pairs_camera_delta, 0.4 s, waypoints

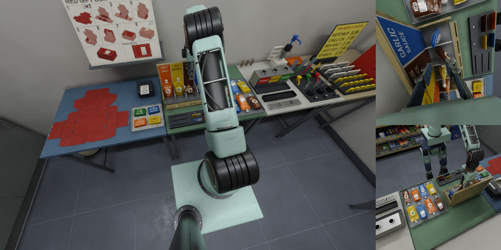R 16 -340 837, -1 48 88, 21 86 -47, 41. Base. Camera 757, 0 -50 -87

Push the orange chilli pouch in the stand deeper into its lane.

position x=+0 y=-13 z=-23 rotation rx=+0.0 ry=+0.0 rz=-0.1 grip=+4 | base forward=+0 left=+0 turn_left=+0.0
